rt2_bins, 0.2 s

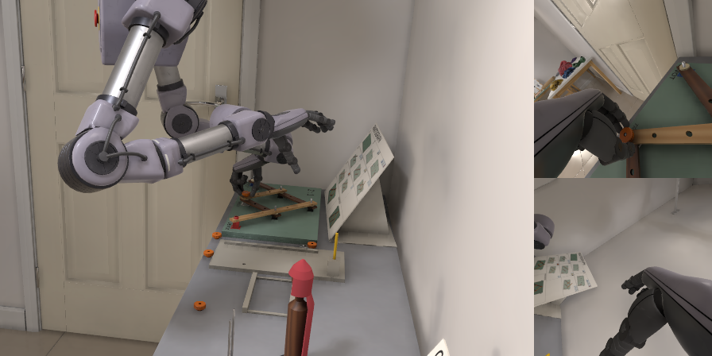R 351 -149 346, 70 8 -71, 60 48 64, 96, tips 15 -12 123, 26 105 124, 5 106 125, -16 106 122, -40 102 103. L 351 359 63, -1 0 -100, 74 -67 0, 24, tips 15 -26 125, 22 -65 126, 5 -65 125, -11 -40 65, -27 -37 58. Base. Camera -109 -1347 690, 28 91 -31, 96 -28 6

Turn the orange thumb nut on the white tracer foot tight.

0 128 128 128 128 128 128 0 128 128 128 128 128 128 128 128 128 128 128 128 128 128 128 128 128 128 128 128 104 255 130 108 121 127 135 125 128 135 125 128 128 126 128 128 126 128 128 128
